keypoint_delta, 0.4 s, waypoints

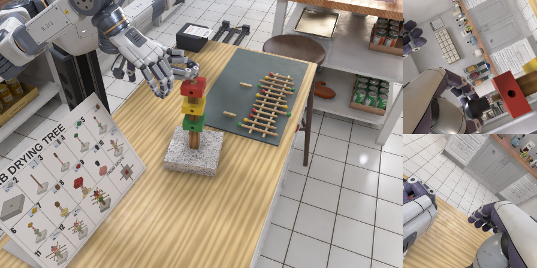R -117 501 678, -1 100 1, 91 1 -42, 80, tips 15 -1 124, 21 95 125, 4 94 125, -12 95 122, -28 94 107. L -22 536 795, 91 26 31, -32 1 95, 24, tips 16 -26 124, 25 -65 126, 6 -64 125, -10 -43 56, -22 -42 51. Base. Camera 882, 0 70 71, 100 -1 0

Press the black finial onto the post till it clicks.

R500500501496499501505500497t501500499i500500500r500499500l500501500 L499503499506499485497500512t504470488i496519493m500512495r500500500l501501501 B500500500
